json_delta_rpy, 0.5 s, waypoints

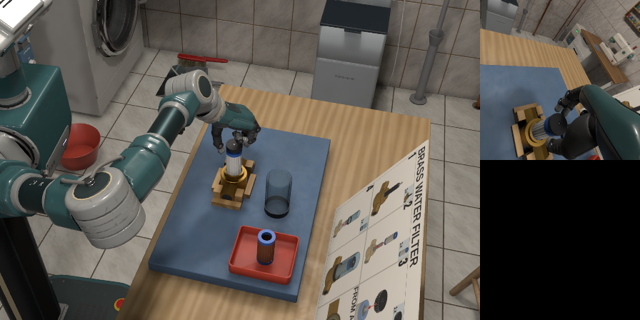R 487 92 166, 0 -1 -100, 79 61 0, 43, tips 15 18 125, 24 76 126, 6 76 125, -10 40 66, -21 39 59. Camera 628 -849 1061, -9 70 -70, 99 15 1

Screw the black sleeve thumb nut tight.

{"arm": {"position": {"x": 1.8, "y": 0.3, "z": 0.6}, "rotation": {"roll": 0.5, "pitch": -0.3, "yaw": 22.0}, "grip": 0.25, "thumb": {"thumb_x": 1.2, "thumb_y": 15.1, "thumb_z": -1.9}, "index": {"index_x": 0.0, "index_y": -10.0, "index_z": -1.0}, "middle": {"middle_x": 0.0, "middle_y": -9.0, "middle_z": -1.0}, "ring": {"ring_x": 0.2, "ring_y": 0.0, "ring_z": -0.2}, "little": {"little_x": -0.1, "little_y": 0.1, "little_z": -0.7}}}
